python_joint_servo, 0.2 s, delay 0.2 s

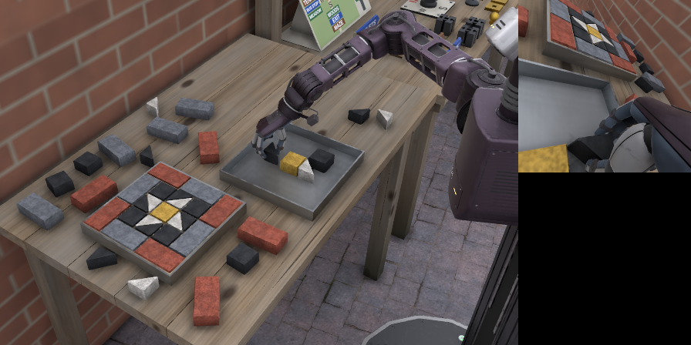R joints 95 62 -114 102 69 -37 32, 530 -238 40, -1 1 -100, 94 35 -1, 24, tips 12 21 104, 20 56 105, 4 57 105, -8 35 47, -18 34 43. Torso joints 615. Base. Camera 372 951 1002, 12 -75 -65, -99 -16 0
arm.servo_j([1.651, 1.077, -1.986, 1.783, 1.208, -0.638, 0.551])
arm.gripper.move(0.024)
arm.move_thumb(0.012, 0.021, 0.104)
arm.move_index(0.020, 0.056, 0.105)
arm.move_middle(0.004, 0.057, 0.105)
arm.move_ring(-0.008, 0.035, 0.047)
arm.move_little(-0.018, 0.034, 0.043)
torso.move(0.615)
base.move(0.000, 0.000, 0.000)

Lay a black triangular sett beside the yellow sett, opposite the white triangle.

arm.servo_j([1.617, 1.071, -1.986, 1.771, 1.173, -0.612, 0.571])
arm.gripper.move(0.009)
arm.move_thumb(0.014, 0.034, 0.101)
arm.move_index(0.019, 0.049, 0.103)
arm.move_middle(0.005, 0.051, 0.103)
arm.move_ring(-0.009, 0.034, 0.048)
